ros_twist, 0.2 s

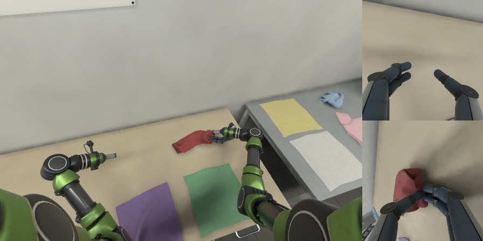R 599 -204 803, 23 57 -79, -29 -73 -62, 0, tips 0 -5 141, 12 8 145, -12 9 145. L 419 371 900, 46 0 -89, 23 -97 12, 45, tips 0 32 146, 12 -31 147, -12 -31 146. Base. Head 0 52. Camera 108 0 1598, 62 0 -78, 0 -100 0

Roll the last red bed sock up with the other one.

right_twist: {linear: {x: 0.004, y: 0.005, z: 0.006}, angular: {x: 0.04, y: 0.00, z: 0.00}}
right_gripper: {position: 0.024}
right_thumb: {thumb_x: 0.000, thumb_y: -0.048, thumb_z: 0.011}
right_index: {index_x: 0.000, index_y: 0.041, index_z: 0.008}
right_middle: {middle_x: 0.000, middle_y: 0.040, middle_z: 0.008}
left_twist: {linear: {x: 0.000, y: 0.000, z: 0.000}, angular: {x: 0.00, y: 0.00, z: 0.00}}
left_gripper: {position: 0.045}
left_thumb: {thumb_x: 0.000, thumb_y: 0.000, thumb_z: 0.000}
left_index: {index_x: 0.000, index_y: 0.000, index_z: 0.000}
left_middle: {middle_x: 0.000, middle_y: 0.000, middle_z: 0.000}
cmd_vel: {linear: {x: 0.000, y: 0.000}, angular: {z: 0.00}}
head: {pan: 0.00, tilt: 0.00}
